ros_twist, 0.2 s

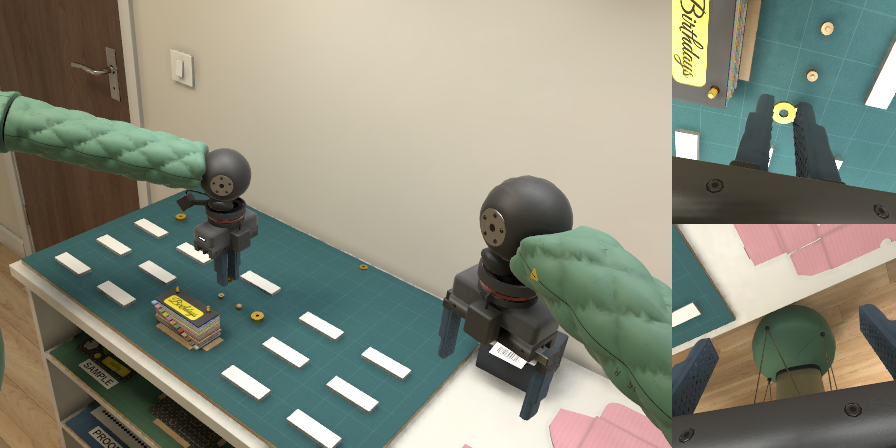R 651 -86 1090, 0 0 -100, 0 -100 0, 110. L 641 467 911, 0 0 -100, 98 20 0, 17. Camera 144 -369 1606, 58 64 -51, 77 -64 6

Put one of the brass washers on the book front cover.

right_twist: {linear: {x: -0.003, y: -0.001, z: 0.002}, angular: {x: 0.00, y: 0.00, z: 0.00}}
right_gripper: {position: 0.110}
left_twist: {linear: {x: -0.173, y: -0.070, z: 0.016}, angular: {x: 0.00, y: 0.00, z: 0.00}}
left_gripper: {position: 0.013}
